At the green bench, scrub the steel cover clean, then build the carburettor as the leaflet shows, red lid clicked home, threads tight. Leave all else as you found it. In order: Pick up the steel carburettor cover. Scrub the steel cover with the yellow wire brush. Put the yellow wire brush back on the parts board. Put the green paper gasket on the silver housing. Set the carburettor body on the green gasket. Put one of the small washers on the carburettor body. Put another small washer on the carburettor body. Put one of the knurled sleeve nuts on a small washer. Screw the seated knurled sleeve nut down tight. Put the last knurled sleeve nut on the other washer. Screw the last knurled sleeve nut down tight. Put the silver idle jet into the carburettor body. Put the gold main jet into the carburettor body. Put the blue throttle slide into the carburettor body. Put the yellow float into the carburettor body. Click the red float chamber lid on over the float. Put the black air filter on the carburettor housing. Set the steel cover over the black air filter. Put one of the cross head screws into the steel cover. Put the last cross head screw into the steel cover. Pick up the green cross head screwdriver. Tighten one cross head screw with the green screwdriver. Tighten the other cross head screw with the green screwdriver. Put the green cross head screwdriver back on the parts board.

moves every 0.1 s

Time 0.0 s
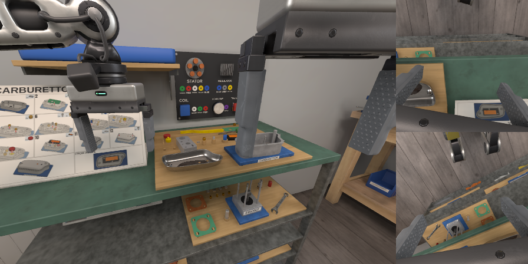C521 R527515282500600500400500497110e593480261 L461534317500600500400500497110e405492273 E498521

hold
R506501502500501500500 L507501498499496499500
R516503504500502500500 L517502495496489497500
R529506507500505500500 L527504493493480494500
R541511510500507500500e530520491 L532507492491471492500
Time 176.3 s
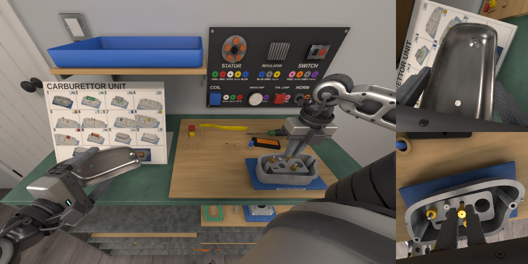C540 R576587328500600500600500500012e620536271 L436577312518520596511597477089e379530218 E467540

R501508500
R500509500
R500512500
R500513500
R500508500
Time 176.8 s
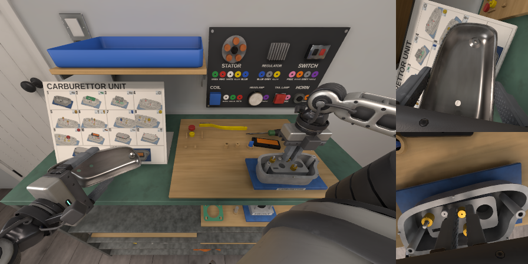C540 R576593328500600500600500501012e620536271 L436577312518520596511597477089e380530218 E467540

R500502500
hold
hold
R500500500500500500510
R500500500500500500505
hold
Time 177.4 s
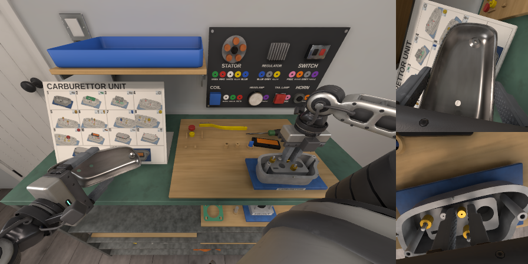C540 R576593328500600500600500501017e620535271 L436577312518520596511597477089e379530218 E467540

hold
R500495500e500504499
R500484500
R497478504500495500500
R492478511500486500500
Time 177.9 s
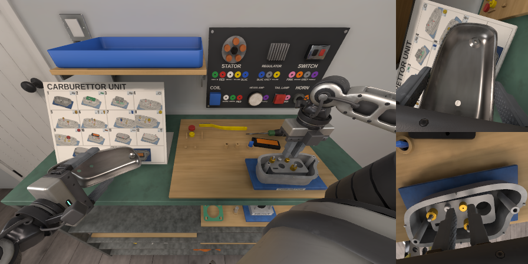C540 R575587329500600500600500506017e620536272 L436578312518520596511597477089e379530218 E467540

R485486521500471500500
R479496530500456500500e491497540
R475505534500447500500
R474511535500444501500
R475516534500444501500
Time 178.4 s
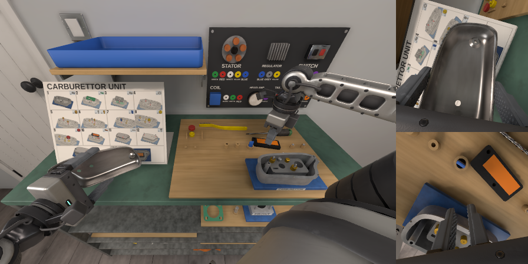C540 R563588345499600499561501579017e614533292 L437578312518520596511597477089e380530218 E467540

R477520532501446500500
R481518526501454500500
R487514518501466500500
R493508511501479501500
R497504505500490500500
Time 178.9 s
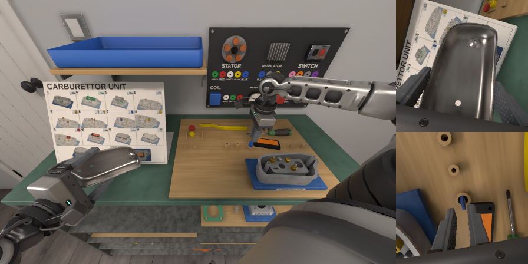C540 R556595356500600500502500600017e607531305 L437578312519520596511597477089e380530218 E467540

R498501502500496500500
hold
hold
hold
R500506500
R500512500500501500500
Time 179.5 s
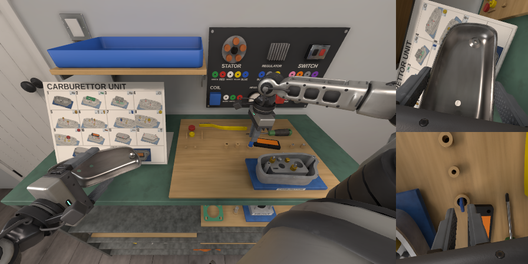C540 R555596356500600500500500600017e606531306 L436578312518520596511597477089e380530218 E467540

R501514500
R501511500
R500507500
hold
hold
